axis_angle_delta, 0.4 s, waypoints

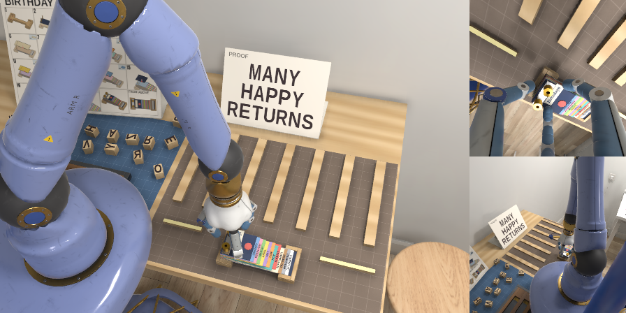R 284 -185 55, -1 0 -100, 36 -93 0, 53, tips 0 -32 147, 31 18 147, -31 18 147. Base. Camera -47 -514 896, 46 42 -78, 60 -80 -7

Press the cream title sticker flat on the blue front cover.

position: 0.0 0.0 -0.2; rotation: 0.91 -0.41 0.01 0.3; gripper: 4.3; thumb: 0.0 0.1 0.0; index: -0.9 -0.5 0.1; middle: 0.4 -0.3 0.1
base: 0.0 0.0 0.0
